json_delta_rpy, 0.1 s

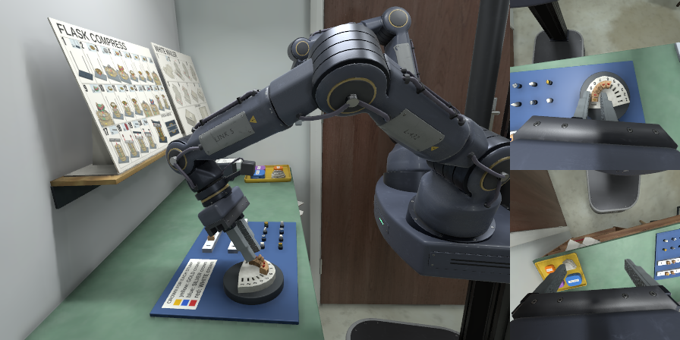R 410 -204 259, 0 0 -100, 0 100 0, 110. L 463 320 63, -50 4 -86, 9 100 0, 20. Camera 325 804 368, 24 -93 -27, -97 -23 -5

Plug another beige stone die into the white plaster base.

{"left": {"position": {"x": 1.1, "y": -0.8, "z": 6.4}, "rotation": {"roll": 0.0, "pitch": 0.0, "yaw": -0.5}}}
